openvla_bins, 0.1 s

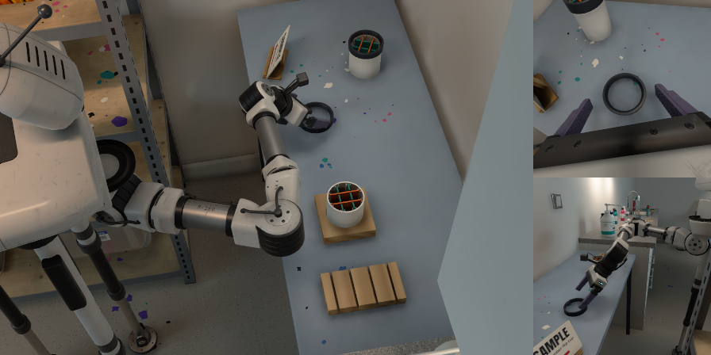R 105 -169 1865, 56 3 82, 65 59 -47, 110. Base. Camera 2300, -6 -58 -81

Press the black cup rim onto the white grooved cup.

128 128 128 128 128 128 255 128 128 128
